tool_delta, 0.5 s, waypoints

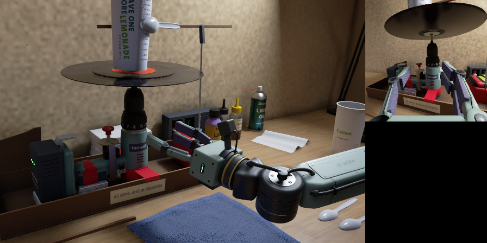R -19 255 673, -76 -13 64, 64 6 77, 70. Camera 412, 1 31 95, 100 -4 0

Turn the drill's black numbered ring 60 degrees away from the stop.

R494520598463487491500
